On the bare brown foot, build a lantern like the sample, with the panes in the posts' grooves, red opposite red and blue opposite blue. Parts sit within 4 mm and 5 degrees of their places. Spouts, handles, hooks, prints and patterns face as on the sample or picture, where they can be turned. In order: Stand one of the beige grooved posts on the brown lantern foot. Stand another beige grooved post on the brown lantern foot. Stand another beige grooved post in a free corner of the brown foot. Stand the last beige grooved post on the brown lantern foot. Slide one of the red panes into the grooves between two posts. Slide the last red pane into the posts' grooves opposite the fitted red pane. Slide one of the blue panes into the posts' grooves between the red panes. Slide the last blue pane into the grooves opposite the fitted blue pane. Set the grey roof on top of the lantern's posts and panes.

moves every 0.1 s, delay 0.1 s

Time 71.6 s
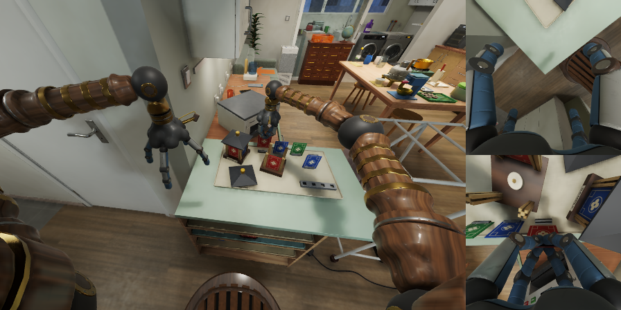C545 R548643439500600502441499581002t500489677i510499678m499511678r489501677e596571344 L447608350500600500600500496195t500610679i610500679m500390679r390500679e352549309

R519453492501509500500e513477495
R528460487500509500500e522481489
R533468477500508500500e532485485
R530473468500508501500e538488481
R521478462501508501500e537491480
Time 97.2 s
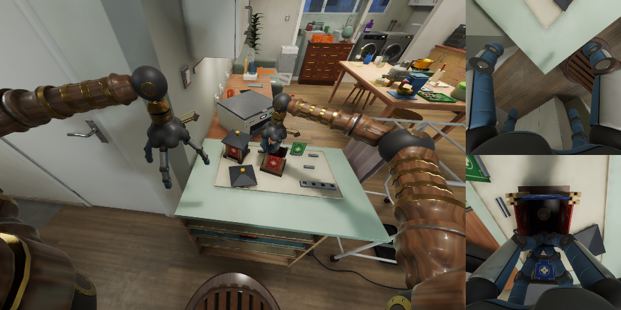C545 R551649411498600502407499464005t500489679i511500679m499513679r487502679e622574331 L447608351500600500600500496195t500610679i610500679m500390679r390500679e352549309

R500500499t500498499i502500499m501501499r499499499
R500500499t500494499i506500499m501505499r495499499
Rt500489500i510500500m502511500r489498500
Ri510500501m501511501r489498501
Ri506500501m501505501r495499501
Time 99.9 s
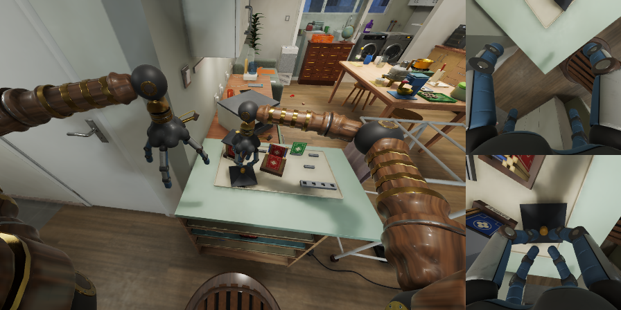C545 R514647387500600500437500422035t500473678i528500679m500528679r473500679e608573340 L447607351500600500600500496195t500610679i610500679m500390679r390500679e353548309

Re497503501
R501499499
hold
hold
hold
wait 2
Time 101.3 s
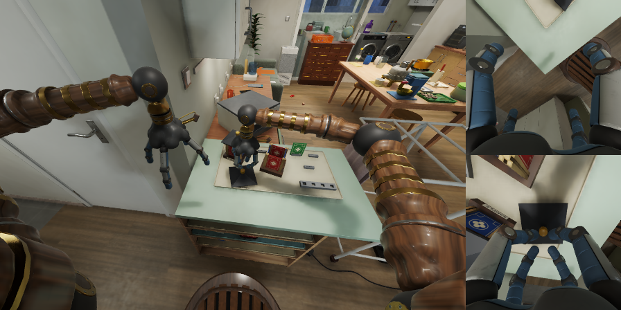C545 R514651386500600500438500421035t500473678i528500679m500528679r473500679e607575340 L447608351500600500600500496195t500610679i610500679m500390679r390500679e353549309

R500524500e497514500
R500523499e498510500
R501518499t500502500i497500500m500497500r502500500
R501513499t500504500i495500500m500495500r505500500
R501509499i495500500m500495500
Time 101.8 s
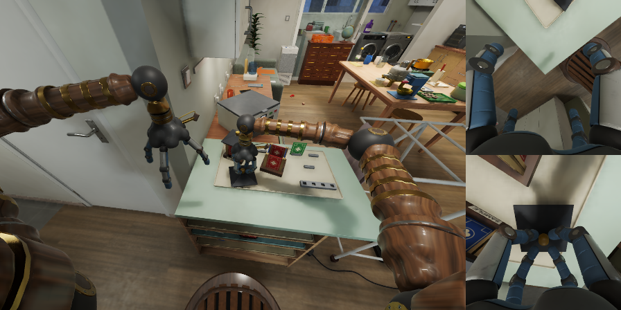C545 R513662387500600500438500421035t500473678i527500679m500527679r473500679e606580340 L447608351500600500600500496195t500610679i610500679m500390679r390500679e353549309

R501504499t500504500i495500500m500495500r505500500
R501501499t500504500i495500500m500495500r505500500
Rt500504500i495500500m500494500r505500500
Rt500504501i494500500m500499500r505500500
Rt500502500i499500499r500500499
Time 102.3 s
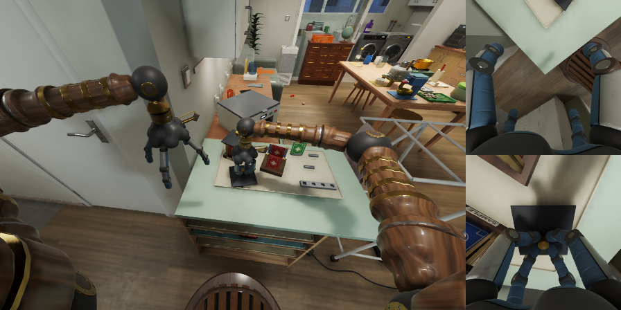C545 R513665387500600500438500421021t500479679i520500679m500520680r479500679e606581340 L447608351500600500600500496195t500610679i610500679m500390679r390500679e353549309

Rt500509495i484500491m500483491r516500491
R501499499t500519487i470500479m500468479r530500479
R501494499t500526481i460500470m500459469r540500470
R501486499t500525482i462501471m500461470r539500471
R501475499501502500500m500461471r538500472
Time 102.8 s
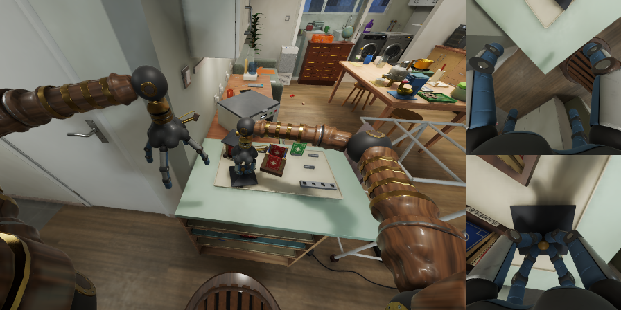C545 R513664387500600500438500421017t500482678i518500678m500518678r482500678e606581339 L447608351500600500600500496195t500610679i610500679m500390679r390500679e353549309

R500465499500503500500t500524484e500481502
R500455498500505500500e500476502
R501448499500507500500e501474501
R505447498500508500500e503475500
R510449497499509500500e506475497
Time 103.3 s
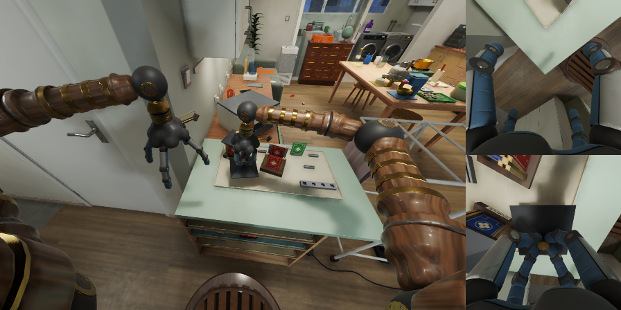C545 R513643387500600501432501426016t500482677i518500678m500518678r482500678e607570340 L447608351500600500600500496195t500610679i610500679m500390679r390500679e353549309

R522455495499509500500e515477492
R534463493500508500500e525482486
R544474492500508500500e532488481
R550485494499509500500e535496478
R552491502499509500500e531498479
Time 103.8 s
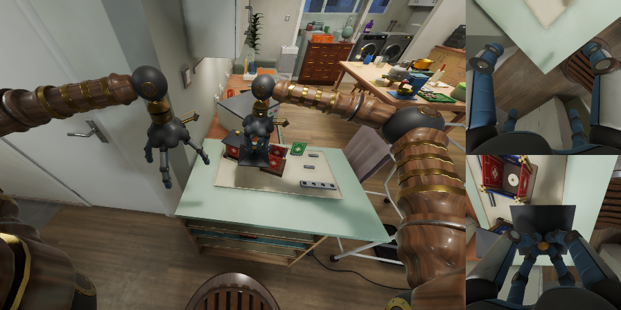C545 R525622385500600501422501437016t500482677i518500678m500518678r482500678e619558333 L447608351500600500600500496195t500610679i610500679m500390679r390500679e353549309

R549492513499508500500e523497483
R543492525500508500500
R536493534500509500500
R531499538500508499500
R526508537500507499500e491502507
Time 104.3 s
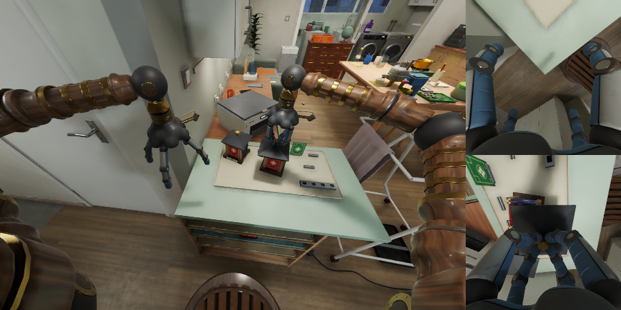C545 R552617394499600500412499453016t500482677i518500678m500518678r482500678e631557325 L447607351500600500600500496195t500610679i610500679m500390679r390500679e352549309

R517519527501507499500
R510525515501506499500
R504522505
R501514500501501500500
R500506499r538501473
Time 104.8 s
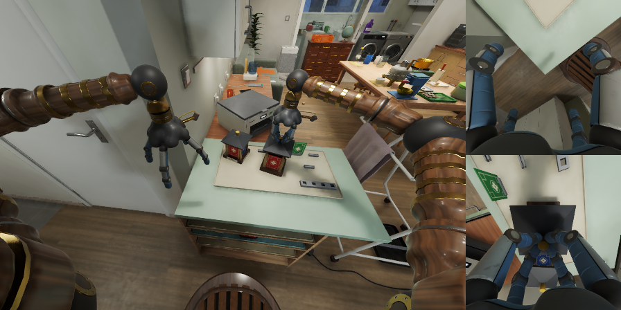C545 R561627407500600499407499463016t500482677i518500678m500518678r482500678e628562327 L447607351500600500600500496195t500610679i610500679m500390679r390500679e352548309

hold
hold
hold
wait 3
R499499499
hold
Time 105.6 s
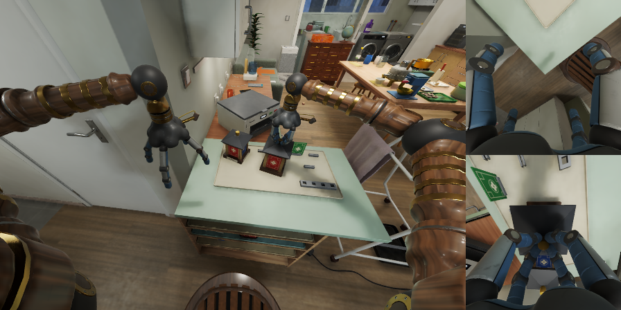C545 R561628407500600500407500463016t500482677i518500678m500518678r482500678e629563327 L447607351500600500600500496195t500610679i610500679m500390679r390500679e352548309

hold
hold
R501502498
R501506497500501501500
R501507498
R501507499
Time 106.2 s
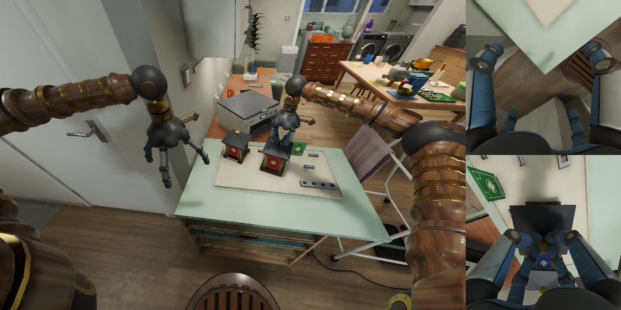C545 R561631407499600500407499464016t500482677i518500678m500518678r482500678e629564327 L447607351500600500600500496195t500610679i610500679m500390679r390500679e352548309

R500506499
R500506499
R500505499e498502502
R500504499e498501502
Re497502502
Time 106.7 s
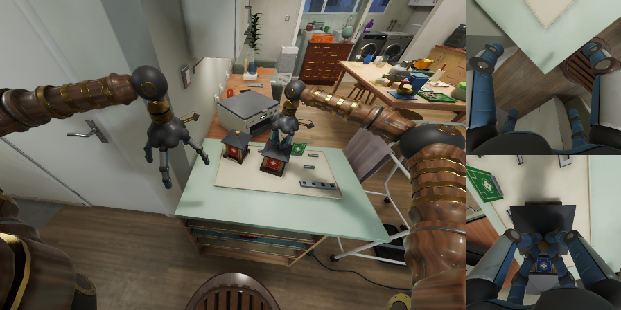C545 R561635407499600500407499464016t500482677i518500678m500518678r482500678e629567327 L447608351500600500600500496195t500610679i610500679m500390679r390500679e352549309

hold
Ri462501472m499461470r538502472
hold
Rt500519488i470501480m499469479r530501480
Rt500506496i489500494m500489494r511500494
R501500499t500499500i501500500m500501500r499500500
Rt500499500i501500500m500501500
Rt500499500i501500500m500501500r499500500
Rt500498500i501500500m500501500r498500500
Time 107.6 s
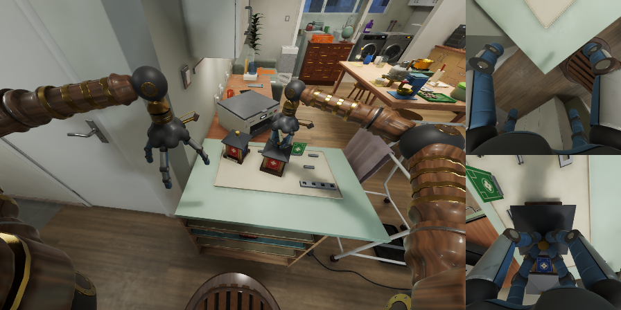C545 R561635407499600500407499464021t500480678i520500679m500521679r480500678e629567327 L447608351500600500600500496195t500610679i610500679m500390679r390500679e352549309

Rt500497499i503500499m500503499r497500499
R500500498
Rt500499500
Ri502500501m500502501r498500501
Rt500499501i502500501
Rt500498501i502500501
Rt500498501m500501500
Rr499500500
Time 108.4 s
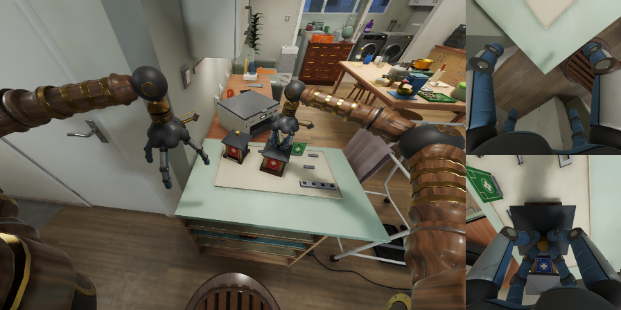C545 R561635407499600500407499464029t500476678i524500679m500525679r476500678e629567327 L447608351500600500600500496195t500610679i610500679m500390679r390500679e352549309

hold
R501498499t500496500i504500500m500503500r496500500
R500494499t500491500i509500500m500509500r491500500
R500487499t500486500i514500500m500514500r486500500
R499477497
R498468494e499484500
R495461486e501479498
